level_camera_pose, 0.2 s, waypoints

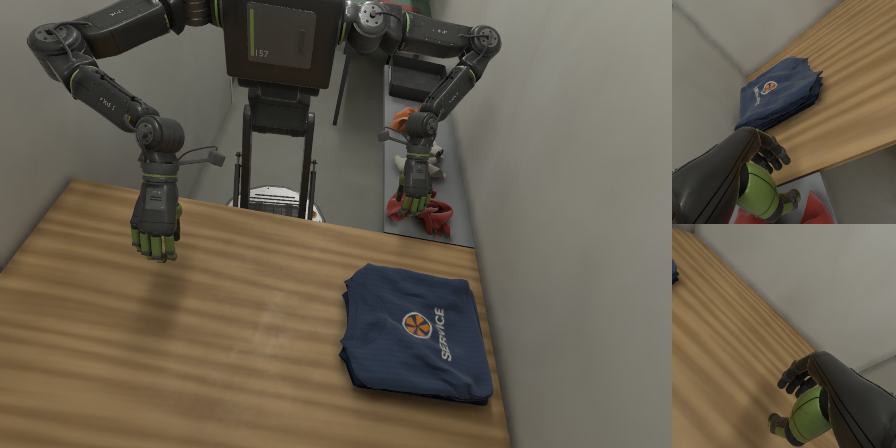R -228 653 400, 0 100 -9, 5 -9 -100, 34, tips 15 22 124, 21 71 126, 4 72 125, -13 72 121, -27 74 109. L 312 722 644, 0 100 0, -10 0 99, 33, tips 15 -23 124, 21 -71 125, 4 -71 125, -12 -72 121, -28 -74 110. Base. Camera 827, 14 79 60, 99 -17 0
R443663350500600491505491400034t500500500i500500500m500500500r500500500l500500500 L578680411500600500490500599033t500500500i500500500m500500500r500500500l500500500 B500500500

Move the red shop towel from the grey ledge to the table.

L578683411500600500491500600034
